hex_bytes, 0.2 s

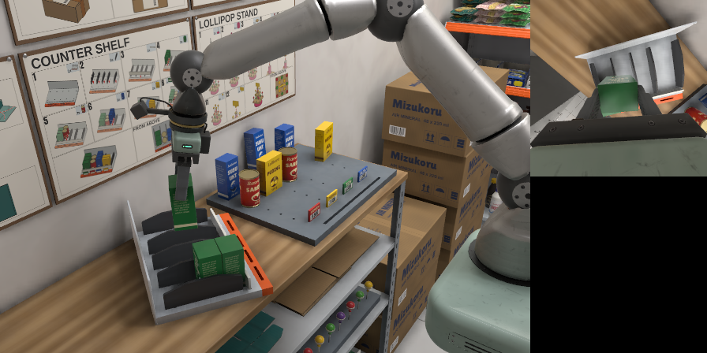R -178 451 858, -20 98 -3, -19 0 98, 57. Base. Camera 688, -1 45 89, 100 3 0

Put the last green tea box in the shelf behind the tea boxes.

89D6588F18307FC70789B800800800
